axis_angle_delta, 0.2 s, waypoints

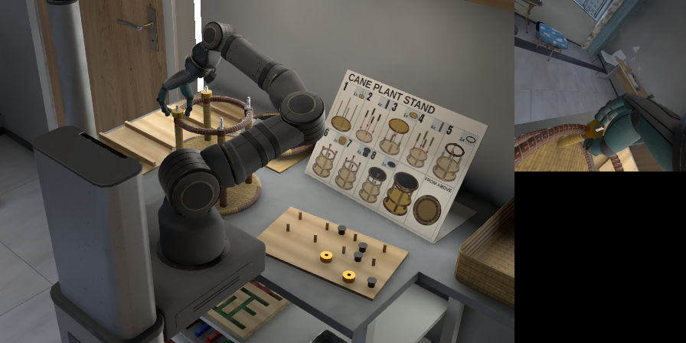R 292 295 245, 0 0 -100, -57 82 -1, 34, tips 12 16 104, 18 63 105, 3 63 105. Base. Camera -671 -830 1005, 63 56 -53, 67 -74 1

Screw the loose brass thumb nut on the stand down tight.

position: -0.1 0.0 -0.1; rotation: 0.01 0.01 1.00 40.5; gripper: 3.5; thumb: 0.0 -0.1 0.0; index: 0.0 0.1 0.0; middle: 0.0 -0.1 0.0
